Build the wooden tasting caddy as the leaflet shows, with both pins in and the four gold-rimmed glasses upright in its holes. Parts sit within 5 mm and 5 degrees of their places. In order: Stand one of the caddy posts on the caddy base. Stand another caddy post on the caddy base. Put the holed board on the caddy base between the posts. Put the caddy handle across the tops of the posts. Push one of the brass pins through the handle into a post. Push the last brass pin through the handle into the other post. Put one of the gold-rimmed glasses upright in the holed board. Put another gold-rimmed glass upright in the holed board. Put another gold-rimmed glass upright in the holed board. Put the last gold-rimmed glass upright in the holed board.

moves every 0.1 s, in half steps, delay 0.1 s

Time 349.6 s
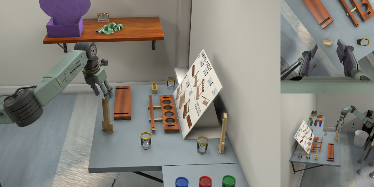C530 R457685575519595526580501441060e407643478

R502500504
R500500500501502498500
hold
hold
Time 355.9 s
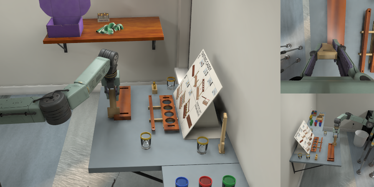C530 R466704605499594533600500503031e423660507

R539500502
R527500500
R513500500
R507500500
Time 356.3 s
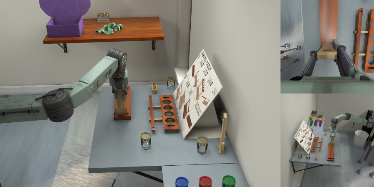C530 R473704605499594533600500503031e424660511

hold
hold
hold
R500500500500500500517
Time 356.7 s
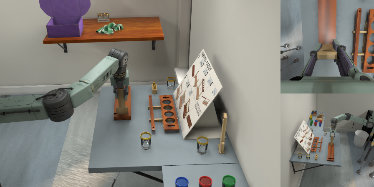C530 R474704605499594533600500503031e424660511

hold
hold
hold
hold
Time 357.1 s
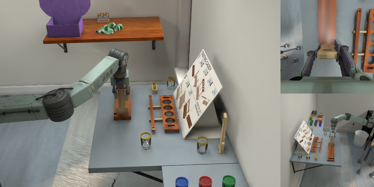C530 R474704605499594533600500503048e424660511

hold
hold
hold
hold
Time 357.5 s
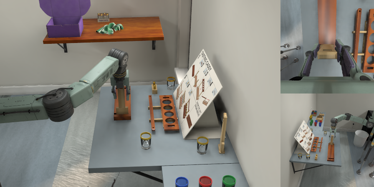C530 R474704605499594533600500503048e424660511

hold
R500474500
R500442500
R500410500
R500406497500500500512
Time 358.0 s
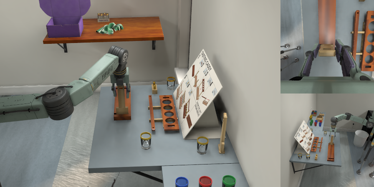C530 R474697605499594533600500503048e423655512

R503420482500506500500
R508446463502514501500
R515474434502524501500
R520488410503532500500
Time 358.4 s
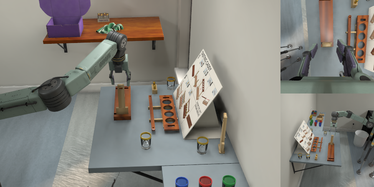C530 R475682600501594533600500496060e421649508

R523494392503538500500
R520494390506540499500
R520496390504540501500
R523496390503540500500
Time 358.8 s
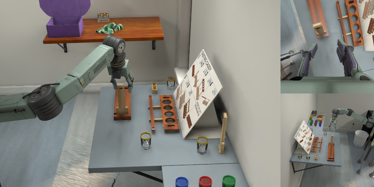C530 R479681578511593535595500470060e415648488

R523496392503538500500
R523498390504540498500
R521500391502538497500e459504434
R522502387501540498500
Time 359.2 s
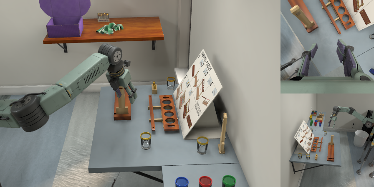C530 R483680556522592532583500444060e406648473

R521504391503540500500
R523508390501540498500
R522508387502540497500
R523508390502538497500
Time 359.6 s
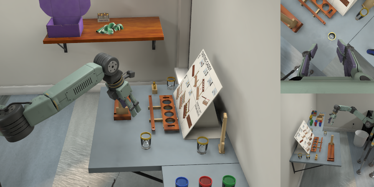C530 R488681533531591526564500423060e397648463

R521508388502540497500
R523508390501540496500
R523508390500540497500
R524508391500540497500
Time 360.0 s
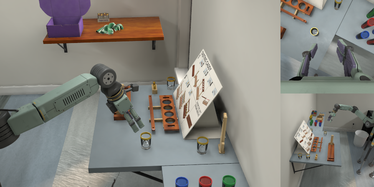C530 R492683510540590518541500409060e390648456

R524506391501540496500
R523506392501540496500
R525504394501540496500
R525502396498540496500
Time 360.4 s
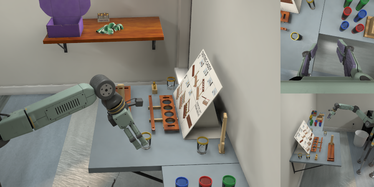C530 R497684488545589507514501401060e386648453

R525502396498540496500
R524502398498540496500
R524504398498540496500
R525504404498538496500
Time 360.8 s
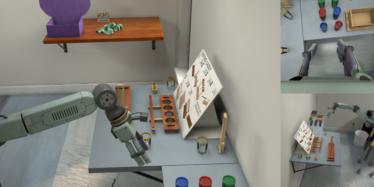C530 R502685467547588493485500401060e386647453

R520502420498532496500
R514502441500524497500
R508500469
R503500490498504499500
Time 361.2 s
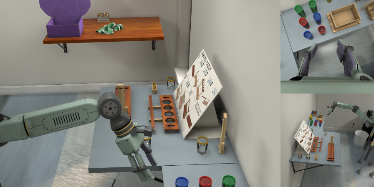C530 R505685451547587483465501406060e388647455

hold
hold
hold
B505504504
